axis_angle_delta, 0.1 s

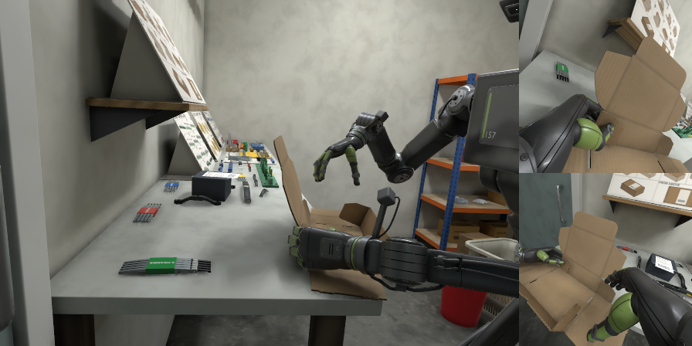R 441 -141 968, 7 47 -88, 99 7 11, 90, tips 15 -6 125, 21 99 125, 4 99 125, -13 100 122, -28 100 105. L 568 82 886, 3 -95 -31, -100 -1 -8, 0, tips 23 -47 119, 21 -63 126, 5 -57 125, -12 -57 120, -20 -55 108. Base. Camera 722 729 1144, -7 -98 -19, -100 6 5

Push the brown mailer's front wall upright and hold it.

right position: -1.4 5.1 -0.7; rotation: -1.00 0.06 0.00 3.2; gripper: 9.0; thumb: 0.0 0.0 0.0; index: 0.0 -0.1 0.1; middle: 0.1 0.0 0.0; little: 0.0 0.0 0.0
left position: -0.4 -0.1 -1.4; rotation: -0.03 0.99 0.10 1.3; thumb: -0.3 -2.2 -1.3; index: -0.1 2.1 -0.9; middle: 0.0 1.0 -0.5; ring: 0.0 0.1 0.0; little: -0.7 0.0 0.1
base: 0.0 0.0 0.0
